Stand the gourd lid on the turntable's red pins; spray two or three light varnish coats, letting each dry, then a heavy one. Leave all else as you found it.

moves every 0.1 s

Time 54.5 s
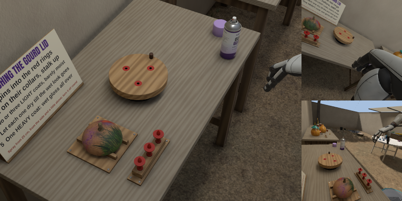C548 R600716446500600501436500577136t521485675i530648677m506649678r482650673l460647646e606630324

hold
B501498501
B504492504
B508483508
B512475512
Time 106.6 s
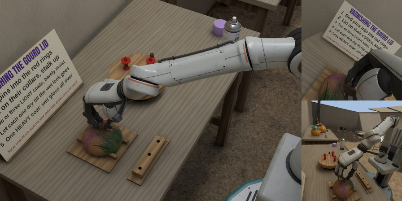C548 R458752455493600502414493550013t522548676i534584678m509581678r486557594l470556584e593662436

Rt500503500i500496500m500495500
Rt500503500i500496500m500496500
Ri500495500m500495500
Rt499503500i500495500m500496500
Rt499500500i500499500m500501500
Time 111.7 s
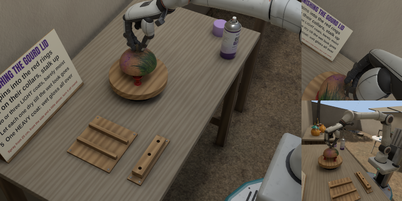C548 R487728522493600500413495550001t522553676i534579679m509573677r485561580l469560573e607659451

R501504500
R501505500
R502505499
R502505499
hold
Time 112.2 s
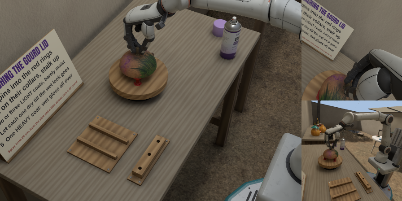C548 R488731522493600500413494550001t522553676i534579679m509573677r485561580l469560573e607659452

R501499500
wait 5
Rt502505499m500500501
Rt501502499i499498499m500501500
Rt500499500i500501500
Rt500499500i500501500
Rt500498500i500502500m500502500
Rt500498500i500502500m500503500
R500499499t500495500i500506500m500507500r500499501l500499501
Rt500490500i500510500m500515501r501497504l501497504
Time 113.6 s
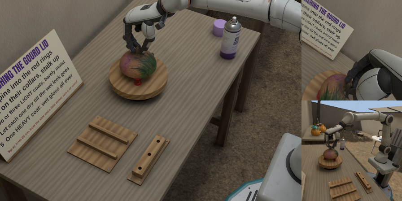C548 R487731522493600500413494550009t521550676i534583679m509577677r485561580l468559573e607659452

Rt500490500i500510499m500515501r500499504l502496506
Rt500494500r500498509l501499505
Ri500502500l501499504
Rr500500505
Rr500500503l500500502
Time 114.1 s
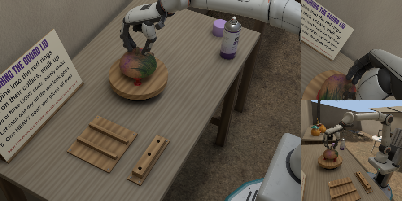C548 R487731522493600500413494550030t521540676i534592678m509592678r486558590l470556580e607659452

Rr500500503l500500502
Rl501500502
Rr500499502l501500503
hold
R502498500t500498500i500503500m500503500
R502489500t500492500i500508500m500509500
R503479501t500487500i500513500m500514500
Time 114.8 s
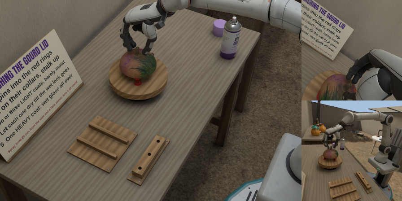C548 R487729522493600500413494550036t521538676i534596678m509595678r486557594l470556584e607659451

R514477507499498500500t500483500i500516500m500517500
R527482514497496500500t500482500i500517500m500517500
R539490521496494500500t500482500i500517500m500517500
R545496524495492500500t500487500i500513500m500512500
R547501525495492500500m500507500
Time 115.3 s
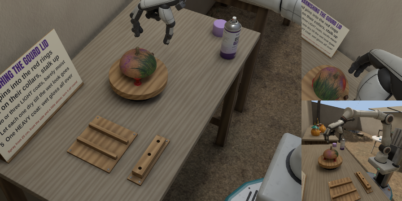C548 R502722530493600495409496542089t521512676i534621678m509622678r486557594l470556584e613657453

R548501526495493500500
R547500525495493500500
R547500525495492500500
R547501525495492500500
R547501525495492499500
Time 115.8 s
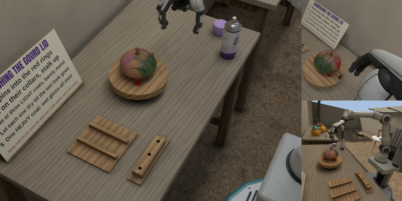C548 R527722543493599486404498529094t521509676i534624678m509624678r486557594l470556584e617658459

R547501525495492499500
R548501525495493499500
R547502525495493499500
R546501524495492499500
R547502525495492499500
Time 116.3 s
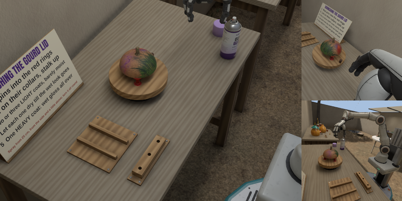C548 R552723556496597478401499515094t521509676i534624678m509624678r486557594l470556584e620663472

R547501525495492500500
R544502524495493500500
R542502522495493499500
R534502517496494499500
R525501512497496499500
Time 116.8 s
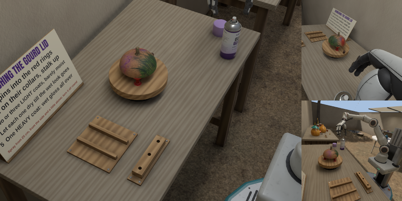C548 R575723568498596470400499502094t521509676i534624678m509624678r486557594l470556584e624673490

R513500506
R504500501
R501500499500499499500
hold
hold
